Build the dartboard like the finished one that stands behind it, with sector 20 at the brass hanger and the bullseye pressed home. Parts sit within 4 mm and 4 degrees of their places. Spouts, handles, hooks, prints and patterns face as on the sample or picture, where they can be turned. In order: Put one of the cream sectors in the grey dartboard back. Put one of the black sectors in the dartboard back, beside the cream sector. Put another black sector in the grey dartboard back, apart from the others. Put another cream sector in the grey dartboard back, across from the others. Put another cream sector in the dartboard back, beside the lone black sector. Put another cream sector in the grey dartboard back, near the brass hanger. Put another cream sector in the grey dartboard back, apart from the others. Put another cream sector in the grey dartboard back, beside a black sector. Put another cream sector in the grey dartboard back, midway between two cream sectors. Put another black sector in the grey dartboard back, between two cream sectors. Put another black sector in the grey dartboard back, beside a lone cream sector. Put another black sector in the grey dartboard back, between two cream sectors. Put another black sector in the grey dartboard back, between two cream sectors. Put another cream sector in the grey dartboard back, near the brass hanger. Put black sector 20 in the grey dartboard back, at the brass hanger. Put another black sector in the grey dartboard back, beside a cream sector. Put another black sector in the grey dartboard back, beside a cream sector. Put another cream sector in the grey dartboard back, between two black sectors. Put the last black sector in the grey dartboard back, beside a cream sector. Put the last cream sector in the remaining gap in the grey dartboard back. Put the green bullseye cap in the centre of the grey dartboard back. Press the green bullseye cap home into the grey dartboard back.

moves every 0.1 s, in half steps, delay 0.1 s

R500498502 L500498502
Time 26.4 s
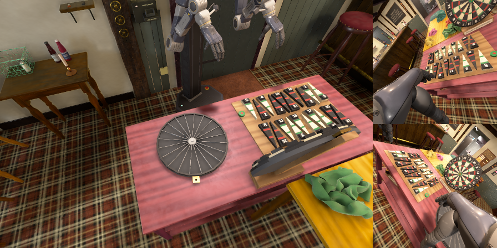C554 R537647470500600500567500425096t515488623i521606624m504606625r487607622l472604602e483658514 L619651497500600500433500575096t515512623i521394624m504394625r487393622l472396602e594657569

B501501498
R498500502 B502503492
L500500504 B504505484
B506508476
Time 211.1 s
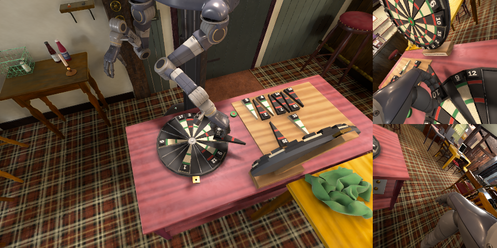C554 R398674475500600500449500414096t515488623i521606624m504606625r487607622l472604602e424686541 L534694372500600500407500536021t514471624i523435625m506435625r490457556l478459551e472654451

L402500509500492502500e484490536
L403498511500494502500e486488534
L403498515500494500500e487486530
L403500517e489486527
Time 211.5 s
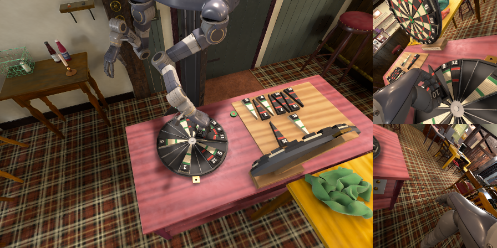C554 R398674475500600500449500414096t515488623i521606624m504606625r487607622l472604602e423686541 L512694375500600500405500530021t514471624i523435625m506435625r490457556l478459551e468651460

L404500519500496502500e490486521
L404500521e492486517
L404500521500498502500e491482513
L404500521e491480507
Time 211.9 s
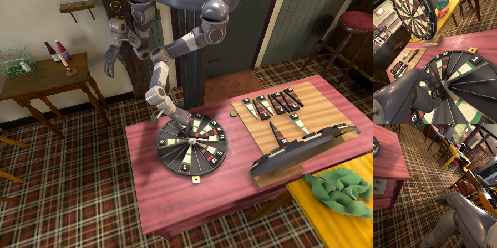C554 R398674475500600500449500414096t515488623i521606624m504606625r487607622l472604602e424686541 L487694380500600499404500527021t514471624i523435625m506435625r490457556l478459551e466647467

L404502523502498502500e490480501
L412506522e492482497
L424512521500498504500e493486495
L438516517501500506500e495490493
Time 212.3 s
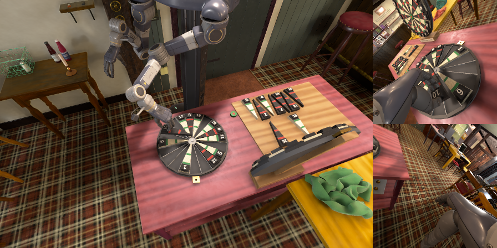C554 R398674475500600500449500414096t515488623i521606624m504606625r487607622l472604602e423686541 L466695385500600500403500525021t514471624i523435625m506435625r490457556l478459551e464644467

L453520513503500506500e499494490
L469518510e499494490
L482514504500500504500t503478493m500513494e499498494
L492508503500500504500
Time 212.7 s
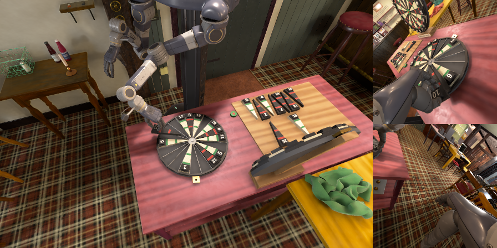C554 R398674475500600500449500414096t515488623i521606624m504606625r487607622l472604602e423686541 L455700388497600501403497525021t514471624i523435625m506435625r490457556l478459551e464643466

L498502502
L500500502500500502500
hold
hold
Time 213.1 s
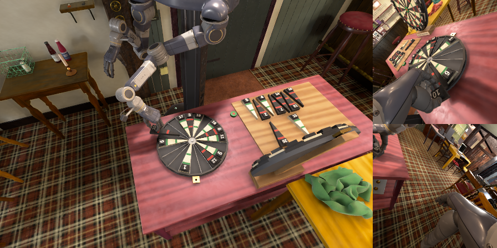C554 R398674475500600500449500414096t515488623i521606624m504606625r487607622l472604602e423686541 L454701388495600501403495525021t515471624i523435625m507435625r490457556l478459551e464643466

hold
hold
L504498500
L506500499
L506500499
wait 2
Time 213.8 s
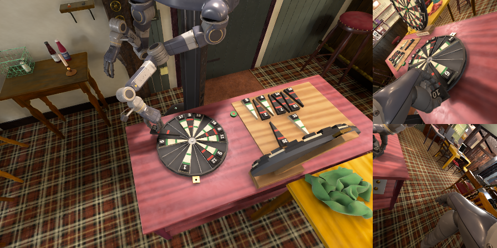C554 R398674475500600500449500414096t515488623i521606624m504606625r487607622l472604602e423686541 L455701388495600501403495525021t515471624i523435625m507435625r490457556l478459551e464643466

L504506500
L504514498500500502500
L506520497
L508520499
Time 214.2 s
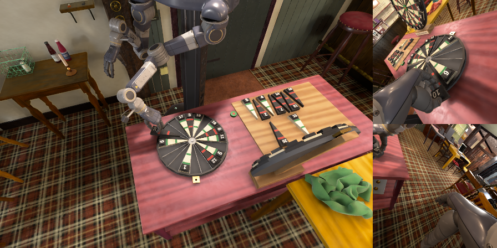C554 R398674475500600500449500414096t515488623i521606624m504606625r487607622l472604602e423686541 L455703387494600501403494525021t515471624i523435625m507435625r490457556l478459551e464644465

L514516498
L522512495
L530508495
L534504494
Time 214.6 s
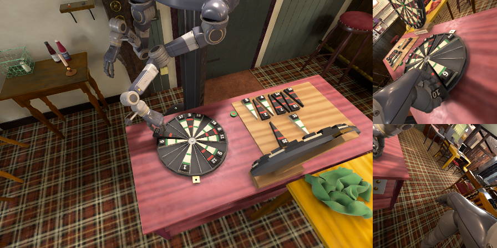C554 R398674475500600500449500414096t515488623i521606624m504606625r487607622l472604602e423686541 L458707386494600501403494525021t515471624i523435625m507435625r490457556l478459551e465646465

L532500494
L530500495
L524500495e500498500
L518500496
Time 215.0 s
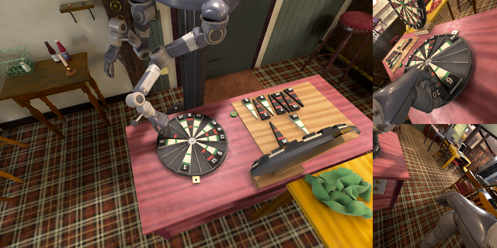C554 R398674475500600500449500414096t515488623i521606624m504606625r487607622l472604602e423686541 L465707384494600501403494525021t515471624i523435625m507435625r490457556l478459551e466648466

L510502499500500496500
L504506502499500494500
L500508502497500494500
L500508500497500494500
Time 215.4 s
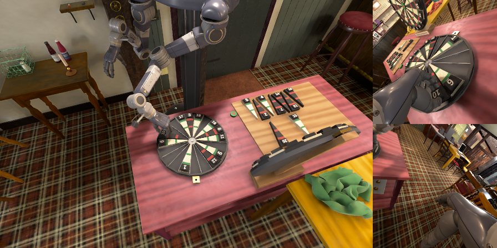C554 R398674475500600500449500414096t515488623i521606624m504606625r487607622l472604602e424686541 L466708384497600501403497525021t515471625i523435625m507435625r490457556l478459551e466648466

L500506500499500494500
hold
L502502502
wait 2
L502500502t502483495i499508498m499510496
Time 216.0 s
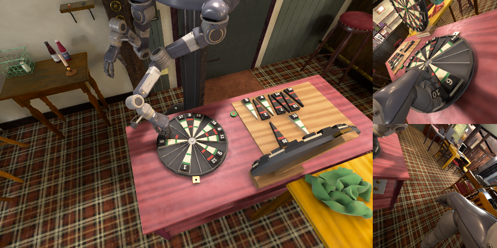C554 R398674475500600500449500414096t515488623i521606624m504606625r487607622l472604602e424686541 L466709384500600500403500525021t515471625i524435625m507435625r490457556l478459551e467649465

Lt500494499i500503499m500503499
L502498502t500501500i500499500m500499500
L502496500t500502500i500498500m500498500
L502492500t500503500i500497500m500497500
L502486500t500504500i500496500m500496500
L502478502t500506500i500494500m500494500r500502504l500500503
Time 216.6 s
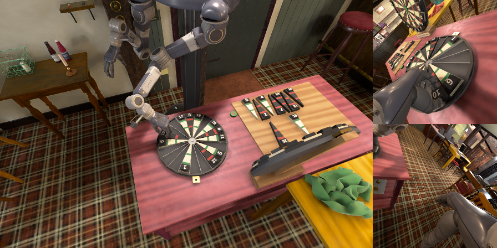C554 R398674475500600500449500414096t515488623i521606624m504606625r487607622l472604602e424686541 L466708384500600500403500525027t515474625i524432625m507432625r490457556l478459551e466649465

L504470502i500496500m499496500r500501504l500501503
L510462501t500503500r500502507l501502506
L520458500500498500500l500501504
L536462500500494500500r500500504l500500503e493484505
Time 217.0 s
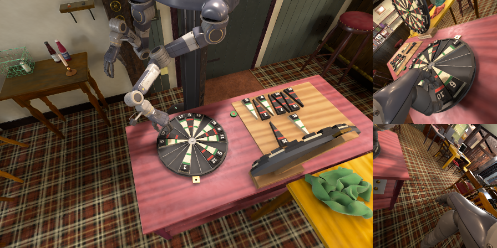C554 R398674475500600500449500414096t515488623i521606624m504606625r487607622l472604602e424686541 L467701384500600500403500525036t514479625i524428625m506428625r490459561l478460555e465647466

L554470500500490500500t501500500r500500502l500500502
L576478499500488500500r500500502
L595486499500486500500
L611494501500482500500r500500502l501500501e507514489
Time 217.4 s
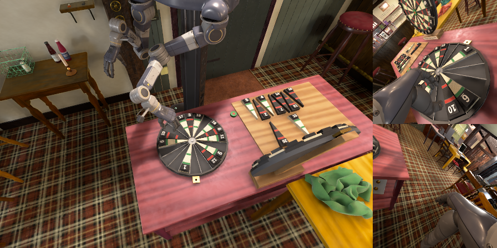C554 R398674475500600500449500414096t515488623i521606624m504606625r487607622l472604602e423686541 L480695384500600500401500517037t515479625i524428625m506428625r490459565l478460558e465647467

L623498502500478500500l501500501e508512481
L629500505500476500500e509514473
L630500507500474500500e510514465
L628500511500472498500r500501500e513512456
